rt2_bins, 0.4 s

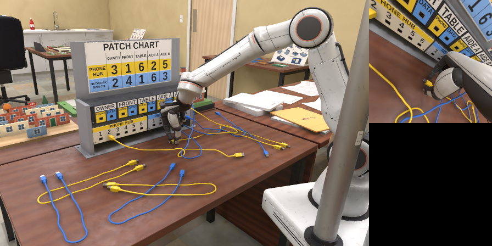R 560 397 23, 2 -9 -100, 96 27 0, 15, tips 22 40 177, 22 92 178, 9 61 105, -14 57 94, -30 55 85. Base. Camera -505 655 508, 90 -26 -36, -27 -96 2

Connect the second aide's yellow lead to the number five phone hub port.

0 128 128 126 128 128 128 240 128 132 128 129 124 128 128 128 128 128 128 128 128 128 128 128 128 128
